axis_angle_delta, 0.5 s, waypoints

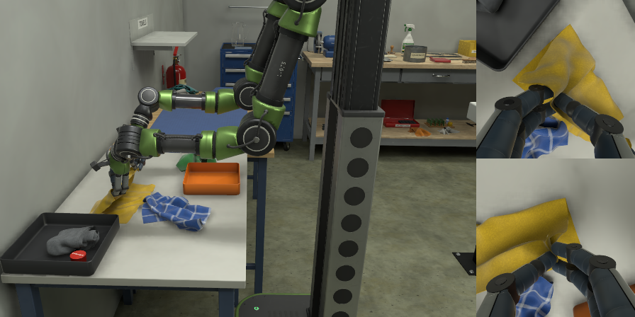R 588 -113 93, 9 0 -100, -36 -93 -3, 0, tips 0 -7 145, 12 4 147, -12 2 146. L 606 87 92, 20 -19 -96, 54 -79 27, 0, tips 0 7 145, 12 -4 147, -12 -2 147. Base. Camera 229 1305 686, 0 -93 -37, -100 -1 1

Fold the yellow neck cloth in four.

right position: -3.5 0.0 -4.0; rotation: -0.09 0.98 0.17 4.6; thumb: 0.0 2.0 -1.1; index: 0.0 -1.7 -0.9; middle: 0.0 -1.6 -0.9
left position: -2.8 0.4 -3.6; rotation: -0.93 0.22 0.29 2.7; thumb: 0.0 -2.2 -1.2; index: 0.0 1.7 -0.9; middle: 0.0 1.8 -1.0
base: 0.0 0.0 0.0
